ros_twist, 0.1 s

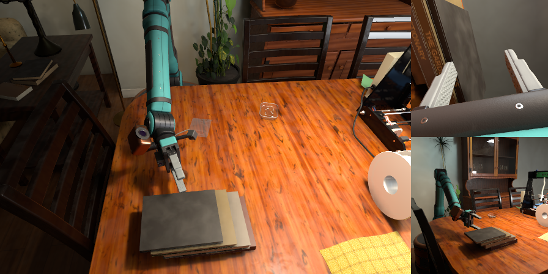R 965 38 111, 96 26 -12, 12 -1 99, 65. Camera 1381 57 680, -71 8 -69, 11 99 0

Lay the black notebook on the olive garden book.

twist: {linear: {x: -0.103, y: -0.001, z: 0.179}, angular: {x: 0.00, y: 0.00, z: 0.00}}
gripper: {position: 0.065}
